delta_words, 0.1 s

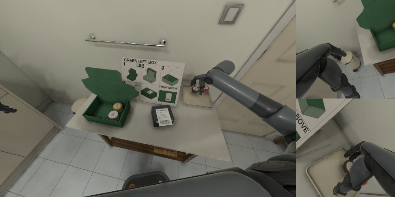R 338 461 510, 7 100 -6, -19 7 98, 82, tips 16 -3 124, 28 96 125, 6 96 125, -13 40 67. L -526 310 161, 0 100 0, 14 0 -99, 96, tips 17 13 122, 29 -106 123, 6 -107 125, -13 -40 67. Base. Head -8 48. Camera 578, 0 74 67, 100 0 0

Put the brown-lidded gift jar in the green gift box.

R right 25 down 14 away 46 tipaway 4 ccw 1 tipright 1 close 1t500500500i500500500m500500500r500500500 L right 0t500500500r500500500 B500500500
